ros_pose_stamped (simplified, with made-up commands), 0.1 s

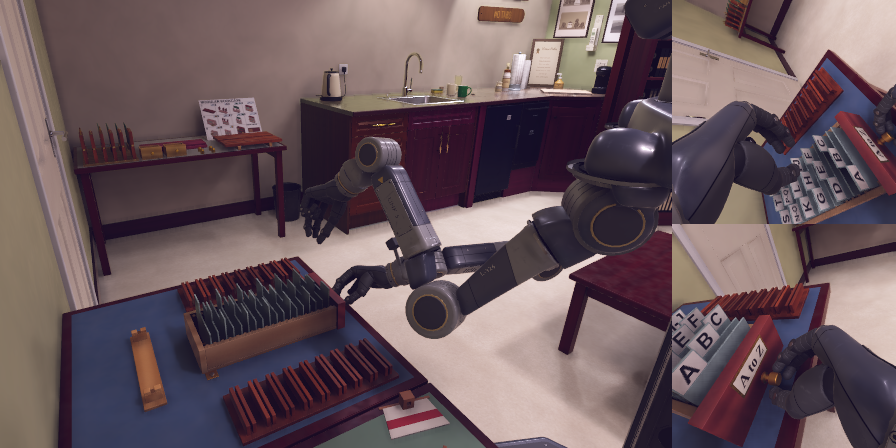R 573 197 22, 32 74 -59, 92 -39 0, 16, tips 15 31 124, 24 62 125, 6 61 125, -10 43 56, -22 42 51. L 596 255 212, 16 39 -91, -92 39 0, 20, tips 16 -29 125, 24 -64 125, 6 -64 125, -10 -40 66, -21 -40 59. Base. Camera 54 914 600, 55 -74 -39, -80 -60 1
right_pose: {position: {x: 0.5731, y: 0.1970, z: 0.0218}, orientation: {x: -0.743, y: -0.493, z: -0.378, w: 0.249}}
right_gripper: {position: 0.0158}
right_thumb: {thumb_x: 0.0150, thumb_y: 0.0307, thumb_z: 0.1241}
right_index: {index_x: 0.0241, index_y: 0.0618, index_z: 0.1253}
right_middle: {middle_x: 0.0062, middle_y: 0.0611, middle_z: 0.1250}
right_ring: {ring_x: -0.0100, ring_y: 0.0429, ring_z: 0.0558}
right_little: {little_x: -0.0219, little_y: 0.0417, little_z: 0.0509}
left_pose: {position: {x: 0.5960, y: 0.2551, z: 0.2116}, orientation: {x: -0.539, y: 0.814, z: 0.119, w: 0.180}}
left_gripper: {position: 0.0204}
left_thumb: {thumb_x: 0.0155, thumb_y: -0.0290, thumb_z: 0.1247}
left_index: {index_x: 0.0240, index_y: -0.0643, index_z: 0.1255}
left_middle: {middle_x: 0.0061, middle_y: -0.0644, middle_z: 0.1255}
left_ring: {ring_x: -0.0098, ring_y: -0.0403, ring_z: 0.0659}
left_little: {little_x: -0.0212, little_y: -0.0396, little_z: 0.0592}
base: {forward: 0.0000, left: 0.0000, turn_left: 0.000}

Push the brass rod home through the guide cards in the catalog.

right_pose: {position: {x: 0.5618, y: 0.1825, z: 0.0221}, orientation: {x: -0.743, y: -0.493, z: -0.378, w: 0.249}}
right_gripper: {position: 0.0283}
right_thumb: {thumb_x: 0.0150, thumb_y: 0.0257, thumb_z: 0.1242}
right_index: {index_x: 0.0241, index_y: 0.0692, index_z: 0.1253}
right_middle: {middle_x: 0.0062, middle_y: 0.0680, middle_z: 0.1250}
right_ring: {ring_x: -0.0100, ring_y: 0.0419, ring_z: 0.0598}
right_little: {little_x: -0.0219, little_y: 0.0407, little_z: 0.0539}
left_pose: {position: {x: 0.5957, y: 0.2545, z: 0.2123}, orientation: {x: -0.539, y: 0.814, z: 0.119, w: 0.181}}
left_gripper: {position: 0.0200}
left_index: {index_x: 0.0239, index_y: -0.0644, index_z: 0.1255}
left_middle: {middle_x: 0.0061, middle_y: -0.0640, middle_z: 0.1254}
left_ring: {ring_x: -0.0099, ring_y: -0.0402, ring_z: 0.0655}
left_little: {little_x: -0.0210, little_y: -0.0396, little_z: 0.0588}
base: {forward: -0.0001, left: -0.0001, turn_left: -0.001}
